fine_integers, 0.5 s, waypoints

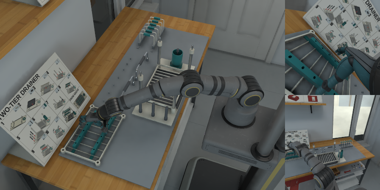R 654 273 51, 3 0 -100, 100 0 3, 81, tips 13 -25 94, 18 104 95, 4 104 96. Base. Camera 161 926 1141, 24 -63 -74, -93 -36 0
65354,27282,5066,22088,22104,297,8060,1287,-2529,9427,1759,10392,9499,375,10445,9571,0,0,0

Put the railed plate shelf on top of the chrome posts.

65349,27245,4714,22083,22094,302,8060,1311,-2498,9420,1758,10390,9471,330,10420,9597,11,90,1
